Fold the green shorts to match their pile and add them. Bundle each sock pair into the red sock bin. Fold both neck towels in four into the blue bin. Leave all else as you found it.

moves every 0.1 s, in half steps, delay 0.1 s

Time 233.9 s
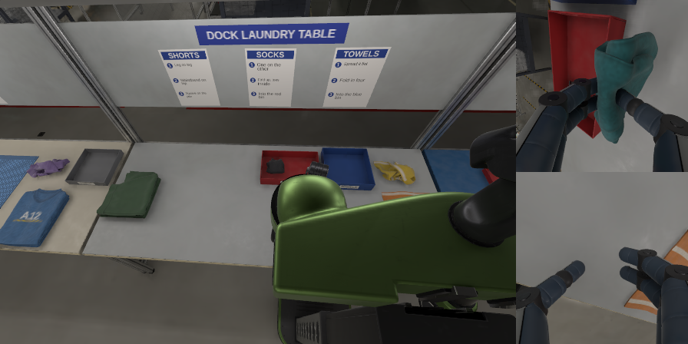C556 R617780345521597515578474557037t500472645i512527646m488527646e641717263 L559763409502579561498561421008t500521643i512497648m488495647e529720309

L500498498502500500500
hold
L500498498502500500500
hold
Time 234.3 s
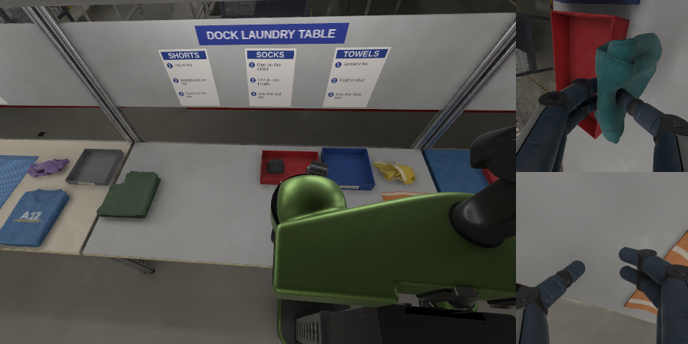C556 R617780345521597515578474557037t500472645i512527646m488527646e641717263 L559763409502579561498561421008t500521643i512497648m488495647e529720308

hold
hold
hold
hold
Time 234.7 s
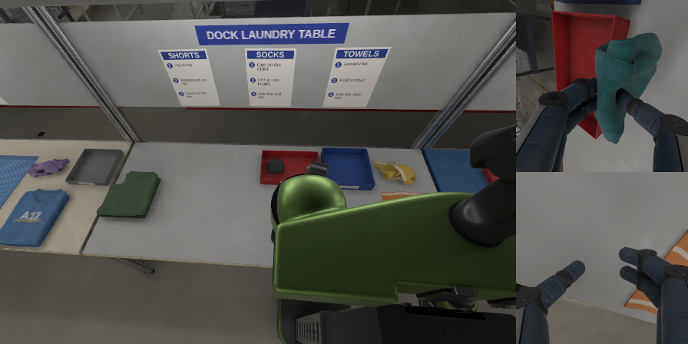C556 R617780345521597515578474557037t500472645i512527646m488527646e641717263 L559763409502579562498562421008t500521643i512497648m488495647e528720308

hold
hold
hold
hold
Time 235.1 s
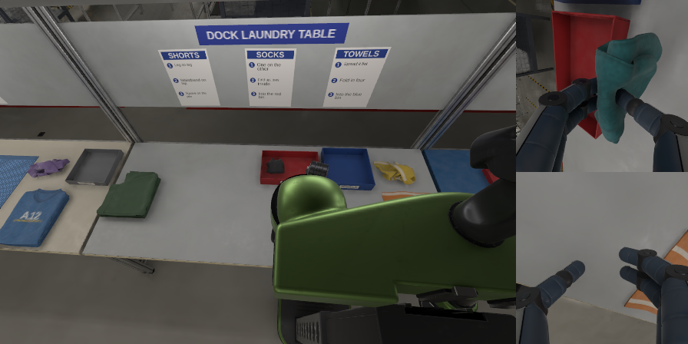C556 R617780345521597515578474557037t500472645i512527646m488527646e641717263 L559763409502579562498562421008t500521643i512497648m488495647e528720308

hold
hold
hold
hold
